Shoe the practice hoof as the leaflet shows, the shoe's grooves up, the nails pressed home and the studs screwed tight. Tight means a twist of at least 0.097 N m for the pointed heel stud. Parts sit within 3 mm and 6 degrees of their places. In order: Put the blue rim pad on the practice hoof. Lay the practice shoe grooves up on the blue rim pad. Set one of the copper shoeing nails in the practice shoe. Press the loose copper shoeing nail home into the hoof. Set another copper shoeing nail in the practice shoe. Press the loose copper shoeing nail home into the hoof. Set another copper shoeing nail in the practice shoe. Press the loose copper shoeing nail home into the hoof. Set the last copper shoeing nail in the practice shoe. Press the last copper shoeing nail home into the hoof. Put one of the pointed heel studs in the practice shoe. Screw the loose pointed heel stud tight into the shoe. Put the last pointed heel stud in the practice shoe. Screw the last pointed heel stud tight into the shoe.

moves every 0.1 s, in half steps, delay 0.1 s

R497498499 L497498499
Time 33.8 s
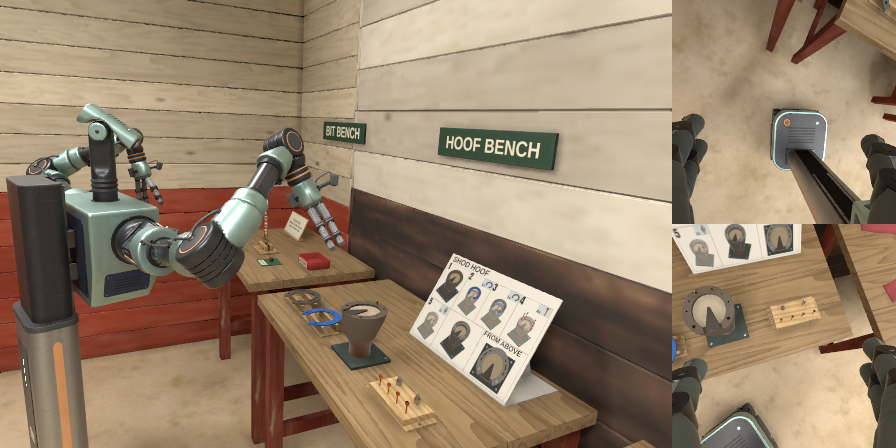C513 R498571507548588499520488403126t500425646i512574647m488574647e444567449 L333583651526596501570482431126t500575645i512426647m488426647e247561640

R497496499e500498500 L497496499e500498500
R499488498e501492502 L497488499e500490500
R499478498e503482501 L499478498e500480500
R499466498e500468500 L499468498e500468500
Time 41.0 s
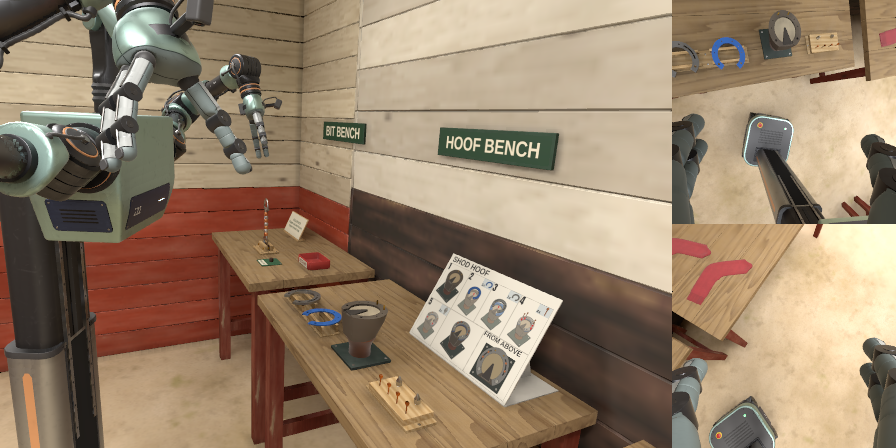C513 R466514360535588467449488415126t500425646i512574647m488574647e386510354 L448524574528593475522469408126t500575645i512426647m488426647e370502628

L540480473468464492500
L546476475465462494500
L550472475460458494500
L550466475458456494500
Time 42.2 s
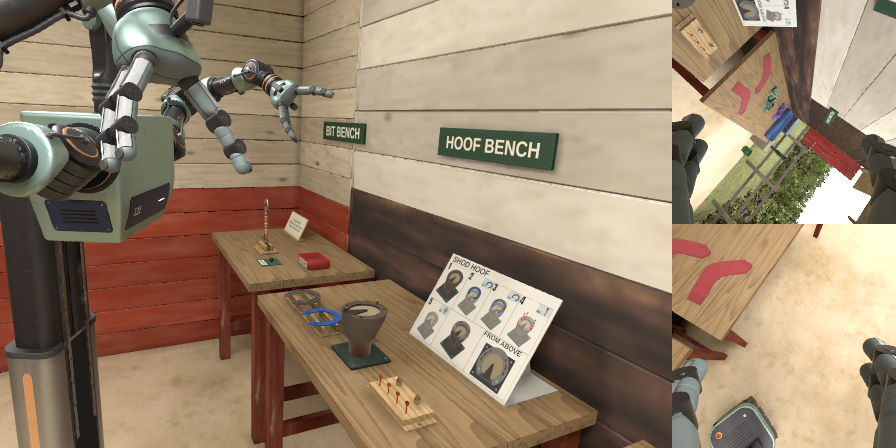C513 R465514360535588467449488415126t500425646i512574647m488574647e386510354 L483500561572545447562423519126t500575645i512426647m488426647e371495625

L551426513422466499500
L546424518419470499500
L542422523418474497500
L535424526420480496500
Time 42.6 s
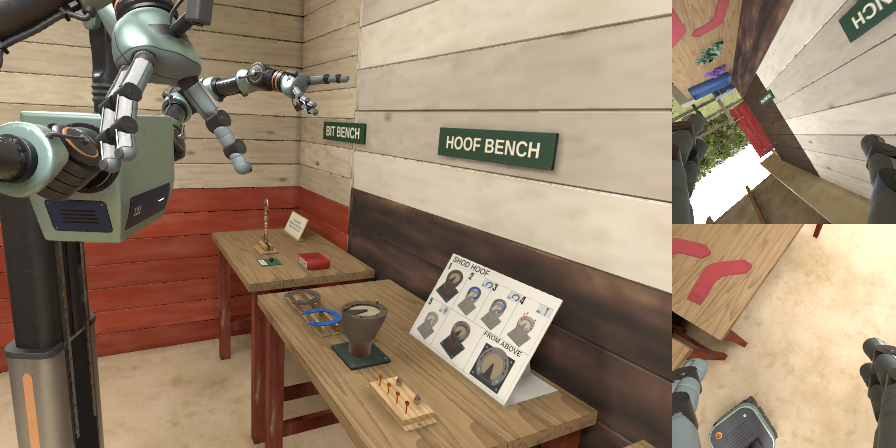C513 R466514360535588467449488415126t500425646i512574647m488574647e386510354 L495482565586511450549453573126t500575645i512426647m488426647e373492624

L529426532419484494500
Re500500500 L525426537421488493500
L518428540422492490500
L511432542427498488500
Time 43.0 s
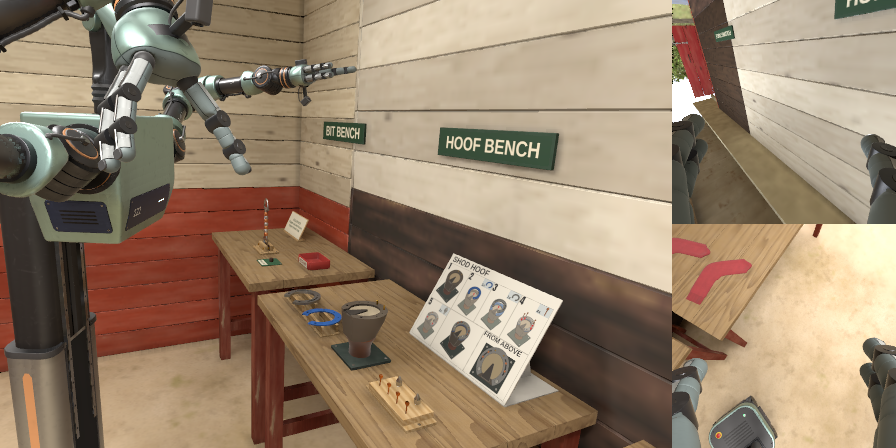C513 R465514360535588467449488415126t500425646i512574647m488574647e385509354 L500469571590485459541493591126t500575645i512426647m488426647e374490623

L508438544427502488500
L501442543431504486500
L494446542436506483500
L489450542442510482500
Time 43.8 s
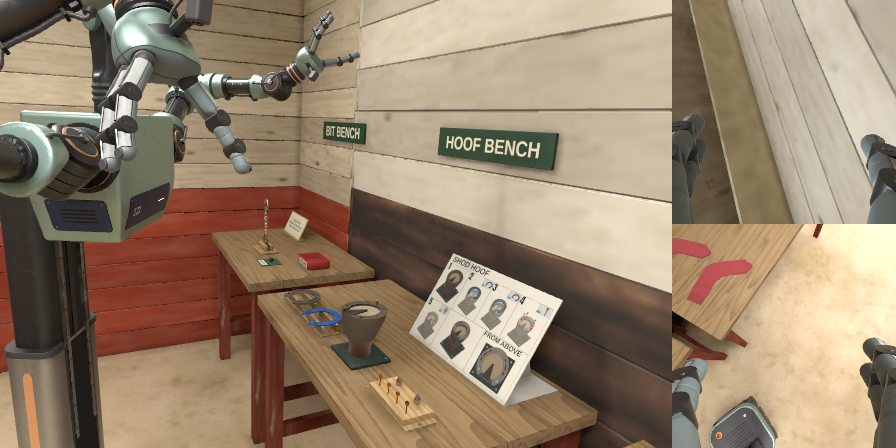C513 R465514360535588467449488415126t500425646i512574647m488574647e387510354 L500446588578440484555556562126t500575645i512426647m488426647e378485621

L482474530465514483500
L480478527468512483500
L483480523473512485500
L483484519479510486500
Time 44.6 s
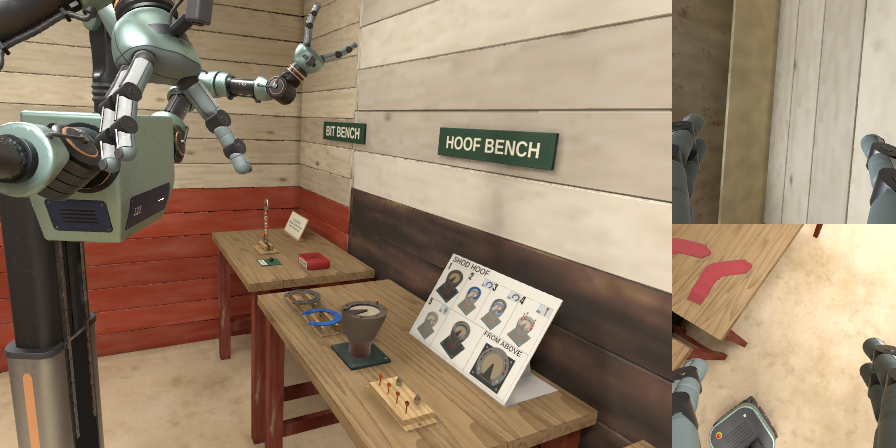C513 R465514360535588467449488415126t500425646i512574647m488574647e387510354 L494439597564423498574560531126t500575645i512426647m488426647e380482620

hold
L496498502500500500500
L496498500
hold
L495498507497500499500
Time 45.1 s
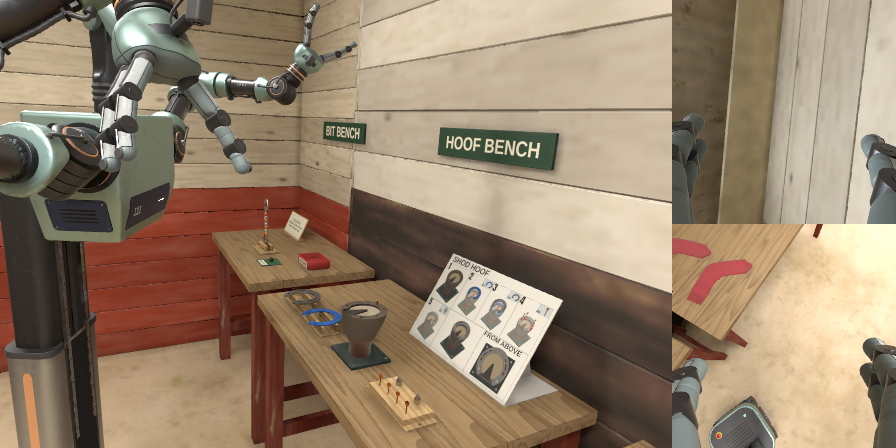C513 R465514360535588467449488415126t500425646i512574647m488574647e387510354 L494439597563422499574560530126t500575645i512426647m488426647e380483620

L493500538486496496500
L490502574475492491500
L487508596467490491500
L485516606465488490500
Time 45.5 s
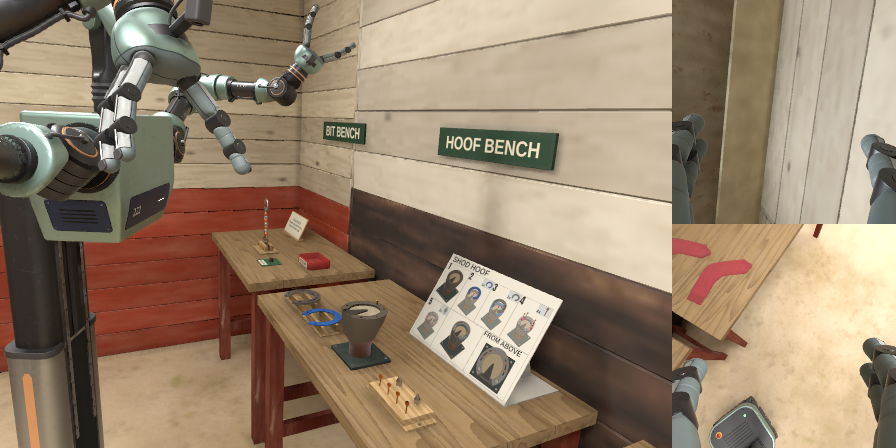C513 R465514360535588467449488415126t500425646i512574647m488574647e387510354 L493439607560420510576560525126t500575645i512426647m488426647e381489623

L484522604466488491500
L485528602464488492500
L486534599464488492500
L486542595464486492500
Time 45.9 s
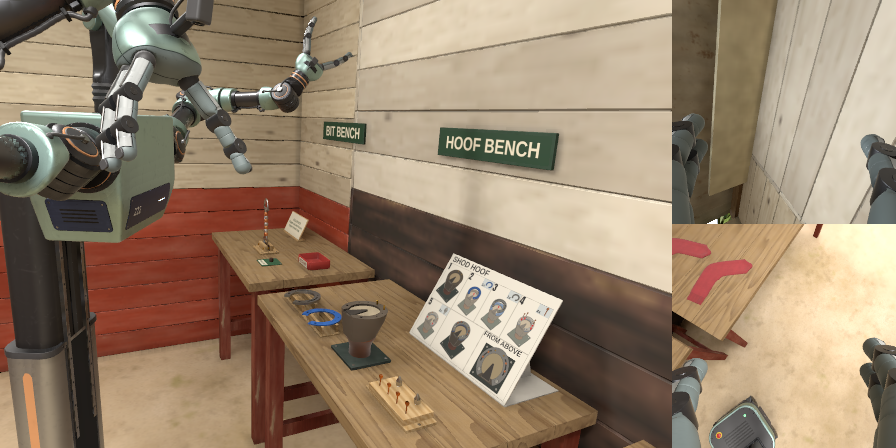C513 R465514360535588467449488415126t500425646i512574647m488574647e387510354 L490444629554423534578561516126t500575645i512426647m488426647e382499628

L486550592465488494500
L487554589466488496500
L488560586464488497500
L489566584464488497500
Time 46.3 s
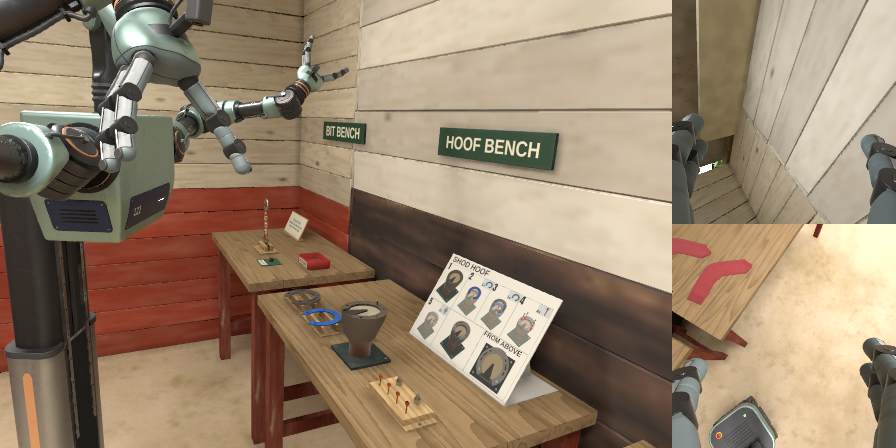C513 R466514360535588467449488415126t500425646i512574647m488574647e387510354 L488453646548430554579561509126t500575645i512426647m488426647e384508630

L490570574465488499500
L490576569465488499500
L490580565466488500500
L492584561466490500500e506524503
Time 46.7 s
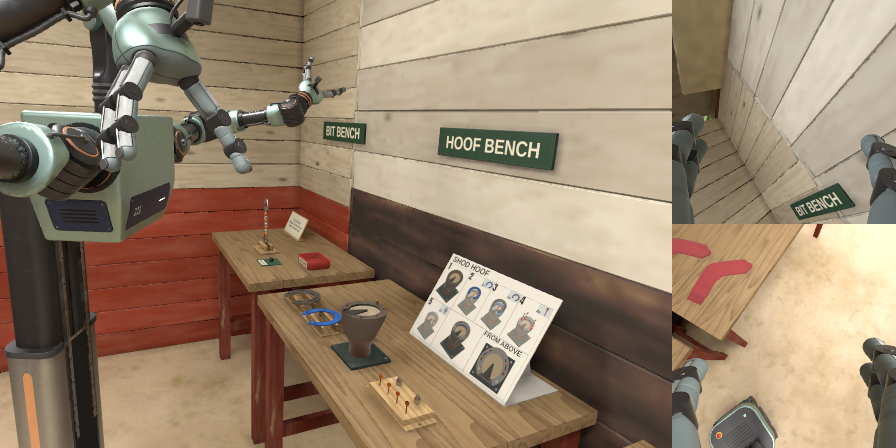C513 R465514360535588467449488415126t500425646i512574647m488574647e387510354 L487470664541448575579561500126t500575645i512426647m488426647e386517632

L492588557466490500500e504502500
L493590549467490502500e502478499
L495592544465492503500
L496594539465492503500
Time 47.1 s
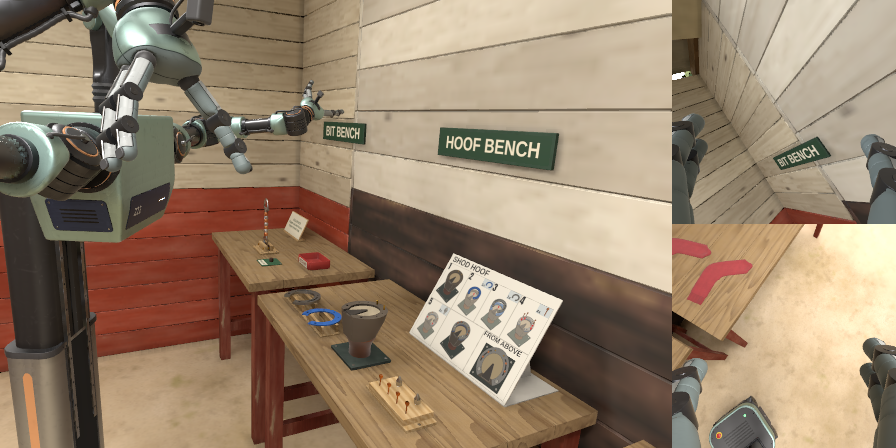C513 R466514360535588467449488415126t500425646i512574647m488574647e387510354 L486487675536465587579560492126t500575645i512426647m488426647e387517632

L497596531466492505500
L498598526466492505500
L499600519466494505500
L500602516467494507500
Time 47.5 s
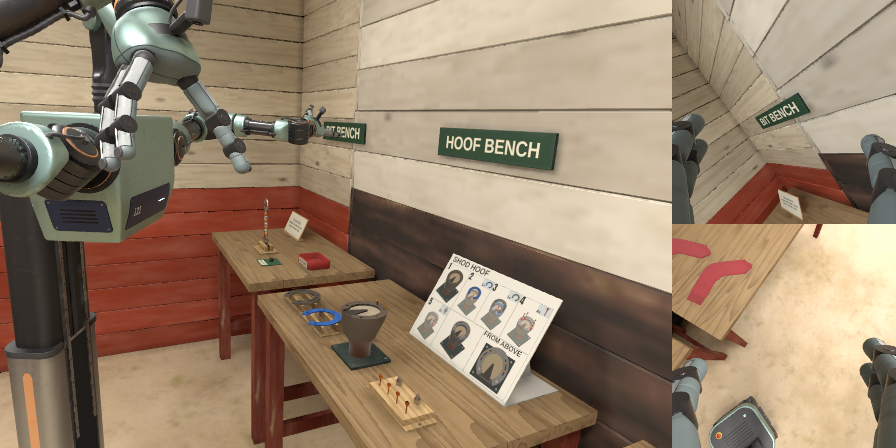C513 R465514360535588467449488415126t500425646i512574647m488574647e386510354 L486508682532487594578559482126t500575645i512426647m488426647e388510630

L500604509467494507500
L502602504467494507500
L503602496465496508500
L504602491466496509500
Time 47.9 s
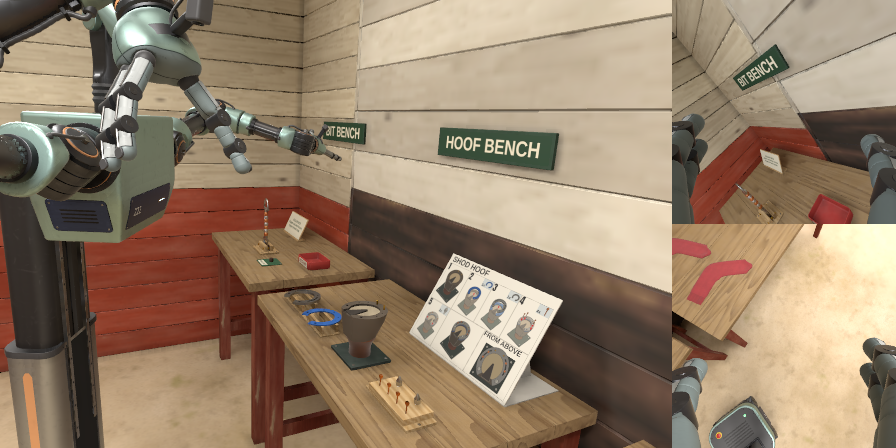C513 R465514360535588467449488415126t500425646i512574647m488574647e386510354 L487530685528510596577557472126t500575645i512426647m488426647e394503628

L504600486468498508500
L504600482468498508500
L504602477468498508500
L505596472468498508500
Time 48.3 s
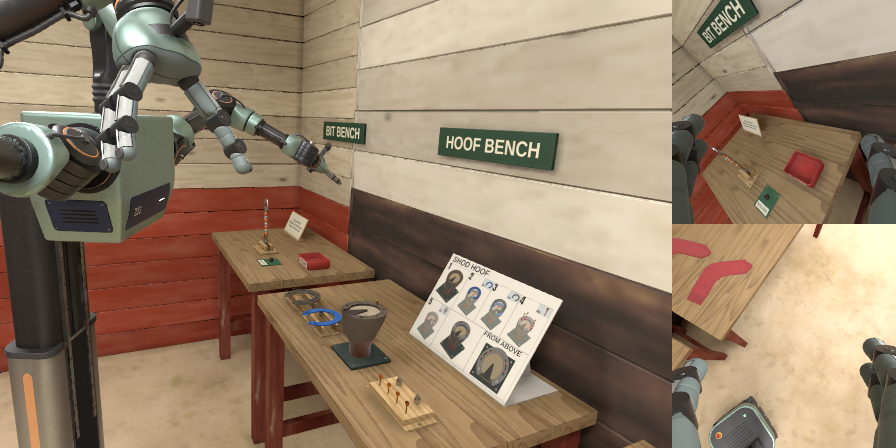C513 R466514360535588467449488415126t500425646i512574647m488574647e386510354 L488553682524533591574554460126t500575645i512426647m488426647e403498625

L507596467467500511500
L507596462467502511500
L506594458469502510500
L504592452469502510500
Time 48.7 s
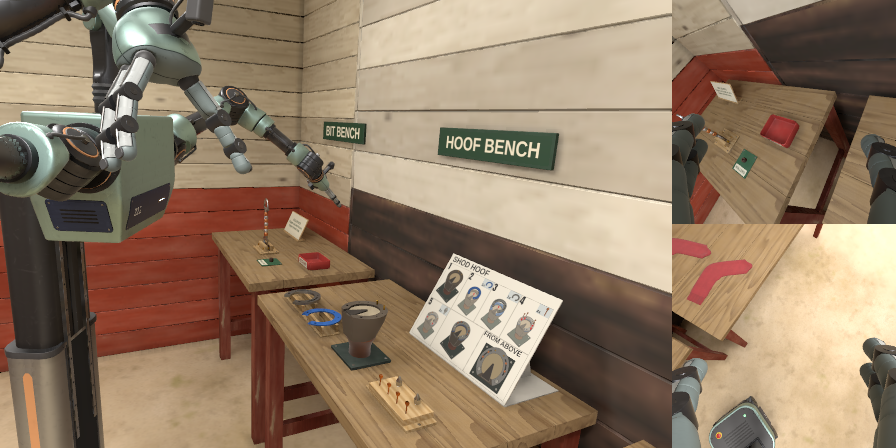C513 R466514360535588467449488415126t500425646i512574647m488574647e386510354 L490574675521554582571549449126t500575645i512426647m488426647e413496620

L505588447471502509500
L506588444471502509500
L506588440469502510500
L506584435469504510500
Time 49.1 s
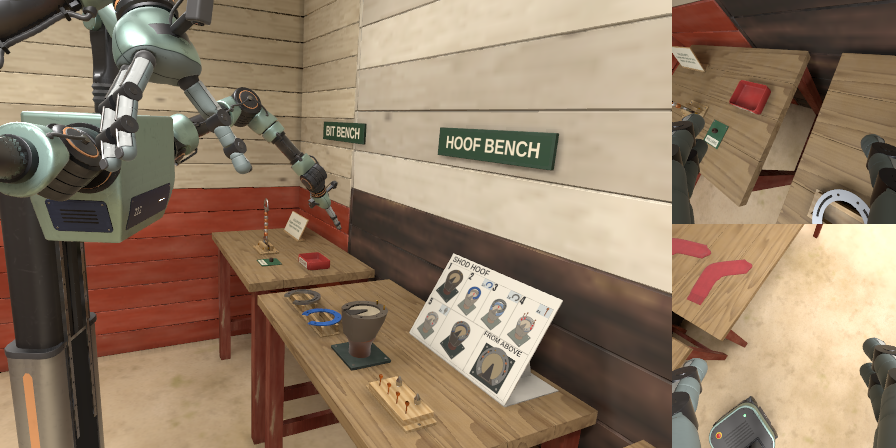C513 R465514360535588467449488415126t500425646i512574647m488574647e386510354 L492596663517573566566541438126t500575645i512426647m488426647e427498613

L505578434471506509500
L503578430471506509500
L503576427471506509500
L504572425471506509500
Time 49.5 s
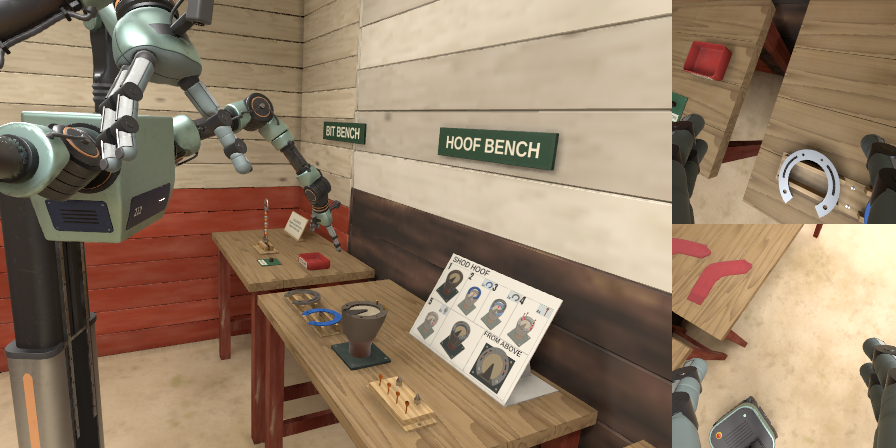C513 R466514360535588467449488415126t500425646i512574647m488574647e386510354 L493611651514585551562533429126t500575645i512426647m488426647e434501609

L502570421471506509500
L499552436477506508500
L497524465486504503500
L497504490
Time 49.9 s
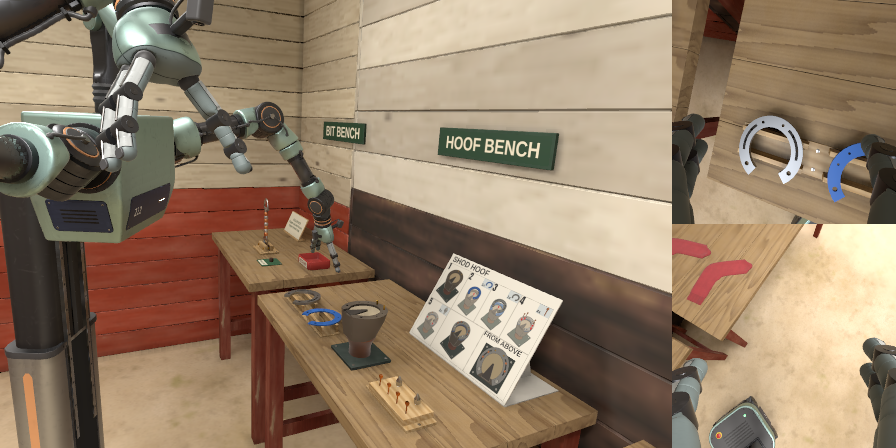C513 R466514360534588467449488415126t500425646i512574647m488574647e386510354 L494626634509594533557523421126t500575645i512426647m488426647e443506602

hold
hold
hold
hold
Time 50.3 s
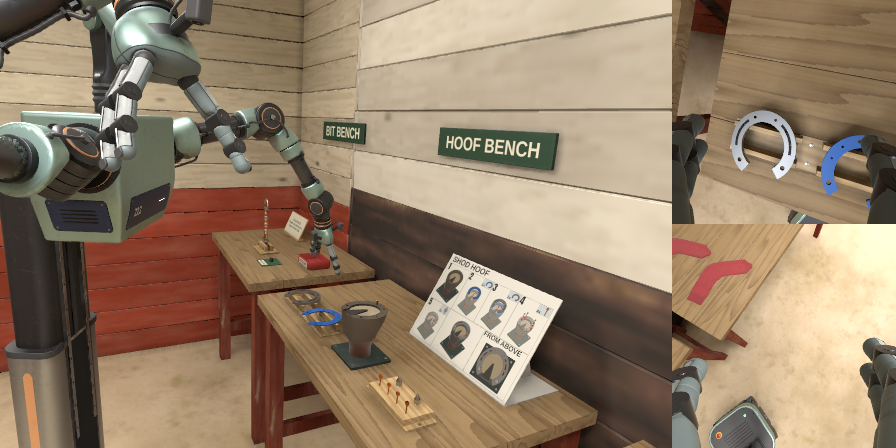C513 R465514360535588467449488415126t500425646i512574647m488574647e386510354 L494626634510594532557521420126t500575645i512426647m488426647e443506602

L496496500
hold
hold
hold
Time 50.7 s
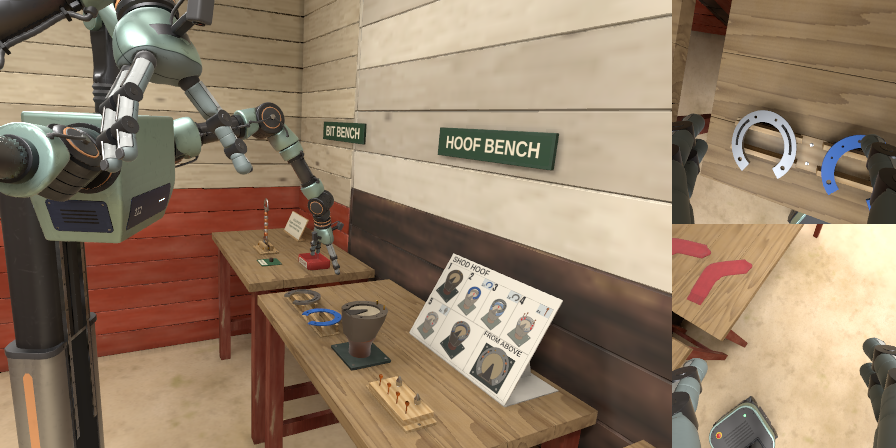C513 R466514360534588467449488415126t500425646i512574647m488574647e386510354 L494626634510594532557521420126t500575645i512426647m488426647e443506602

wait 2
L498498501
L496496505500498500500
L494490510
L492484518502498499500
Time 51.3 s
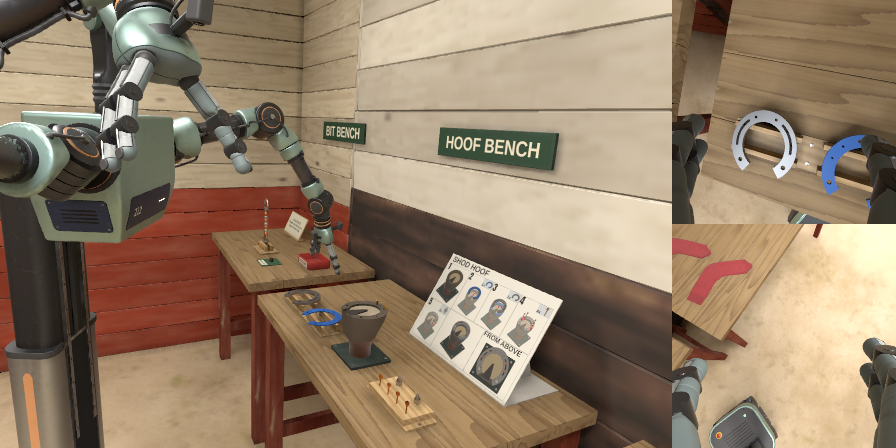C513 R466514360535588467449488415126t500425646i512574647m488574647e386510354 L494626634509594532557521421126t500575645i512426647m488426647e442506602

L488478527503496501500
L484474534503494501500
L481470540504494498500
L478466544504492498500
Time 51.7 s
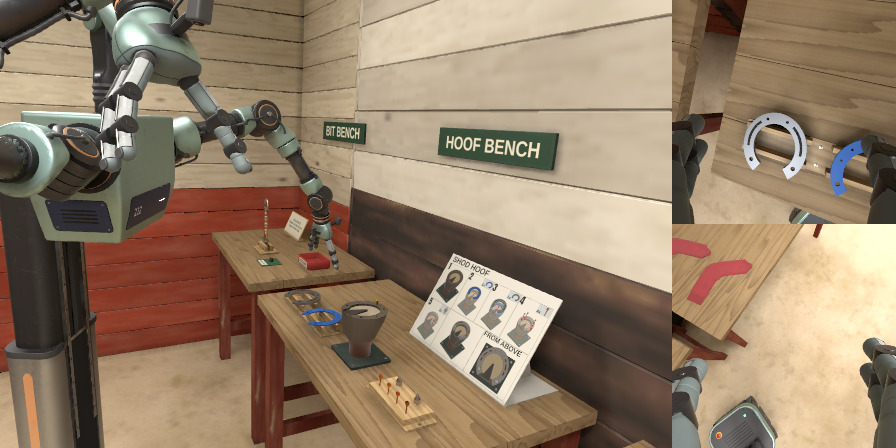C513 R466514360535588467449488415126t500425646i512574647m488574647e386510354 L492622639508594533559522423126t500575645i512426647m488426647e439504606

L473464547502490499500
L469462551502490499500
L463464552502490499500
L458464553503490501500
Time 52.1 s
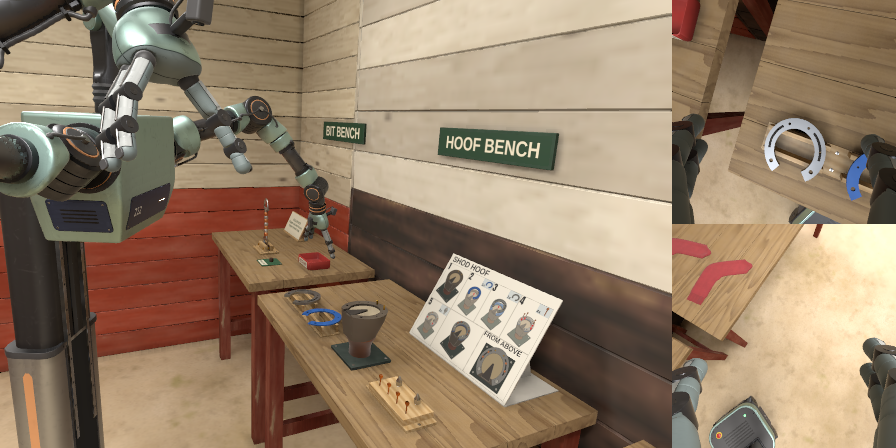C513 R466514360535588467449488415126t500425646i512574647m488574647e386510354 L487615649507593535564523427126t500575645i512426647m488426647e430502613

L454468550501488502500
L452472549500488500500
L448476547499488498500
L447482541497488499500
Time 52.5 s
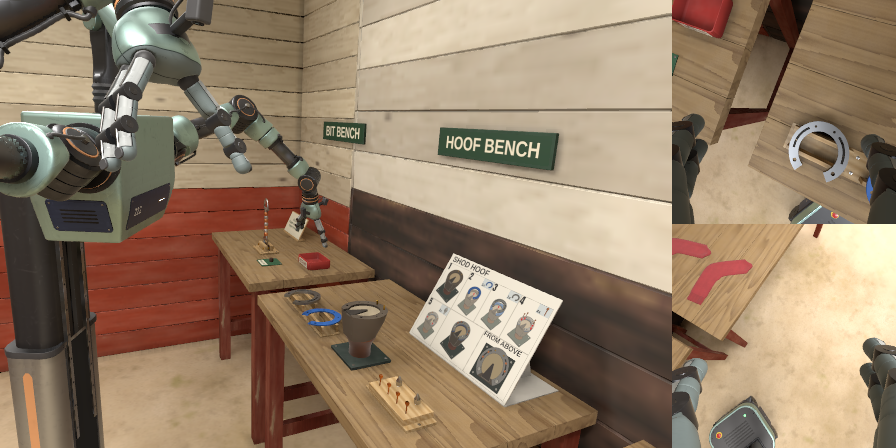C513 R466514360535588467449488415126t500425646i512574647m488574647e386510354 L478608659504593536570523432126t500575645i512426647m488426647e417503621

L446490534497486499500
L447498524496488500500
L450506516494488501500
L456514508493490499500
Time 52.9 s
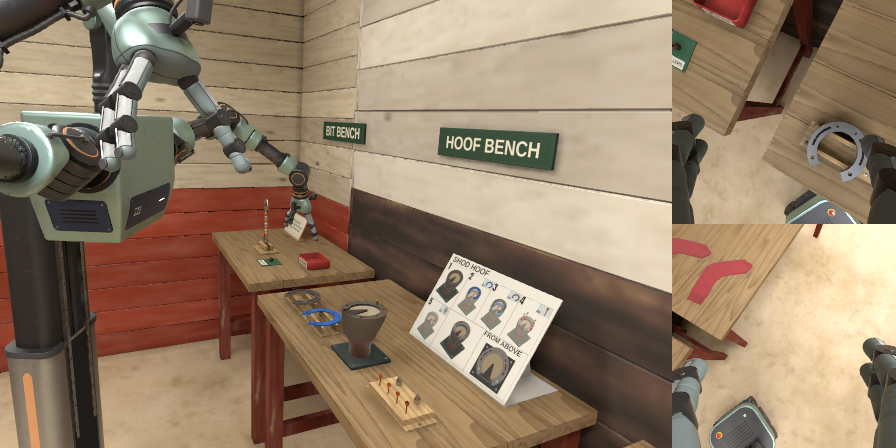C513 R465514360535588467449488415126t500425646i512574647m488574647e386510354 L467606667502594533576520438126t500575645i512426647m488426647e398513630

L461522503493492499500
L465532499494498501500
L471540498495502503500e465574503
L478546489494504501500e474582498
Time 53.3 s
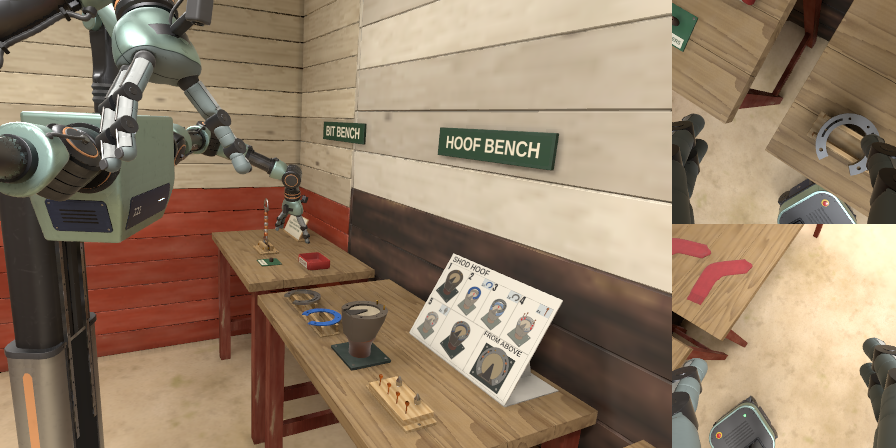C513 R465514360535588467449488415126t500425646i512574647m488574647e386510354 L460611668500596529579518441126t500575645i512426647m488426647e389525632

Re502502499 L486552478492506502500e475596491
L495552471492508502500
L502554462492508502500
L511554453490508503500
